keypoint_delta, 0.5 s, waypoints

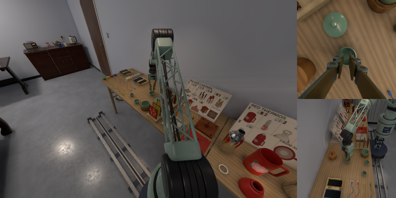R 48 742 1059, 0 100 0, -100 0 -8, 18. Camera 825, 0 64 77, 100 0 0

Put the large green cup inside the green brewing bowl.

R499524499501500502501500502
